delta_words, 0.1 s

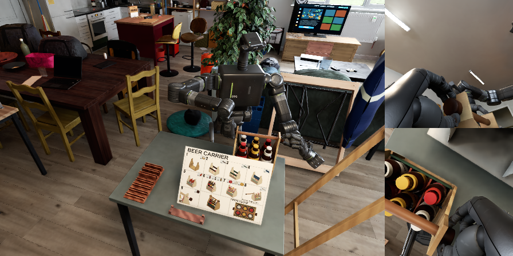R 246 757 1015, 40 60 70, -15 79 -59, 14, tips 15 26 124, 16 66 125, 6 44 63, -10 42 56, -22 42 51. L 504 761 953, -96 -1 28, 4 98 18, 23, tips 15 -29 124, 24 -66 125, 7 -67 125, -10 -43 56, -22 -42 51. Base. Camera 993, 1 59 81, 100 -1 0

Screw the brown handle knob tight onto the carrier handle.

R left 1 down 1 near 1 tipnear 3 tipleft 1 close 13t500499500i500501500m500500500r500499500l500500500 L right 0 tipaway 13 tipright 3 close 15t504468487i497518493m500516494r500500500l500500500 B500500500
